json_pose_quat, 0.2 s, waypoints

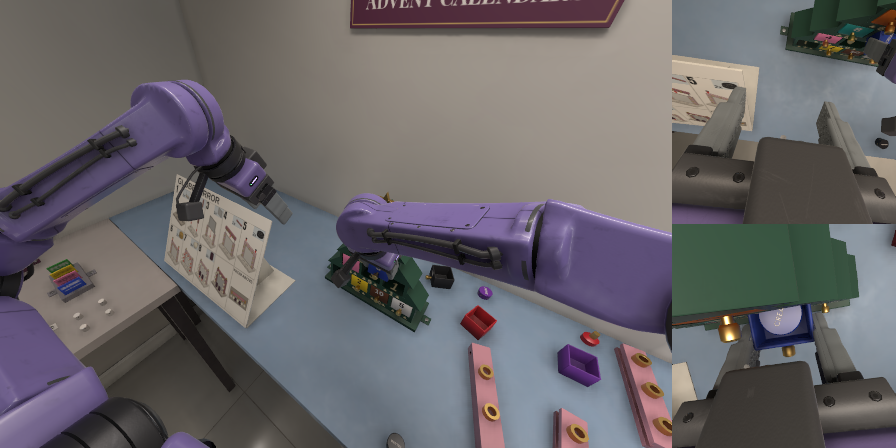R 518 83 1042, 43 -11 -89, -25 -97 0, 53. L 439 298 1200, 45 -12 -88, -25 -97 0, 72. Base. Camera 130 33 1468, 72 30 -62, 38 -93 0
{"right": {"position": [0.518, 0.083, 1.042], "rotation": [0.028, 0.966, -0.121, 0.228], "gripper": 0.053}, "left": {"position": [0.439, 0.298, 1.200], "rotation": [0.031, 0.962, -0.124, 0.240], "gripper": 0.072}, "base": [0.000, 0.000, 0.000]}

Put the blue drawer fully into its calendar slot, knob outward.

{"right": {"position": [0.524, 0.081, 1.042], "gripper": 0.051}}
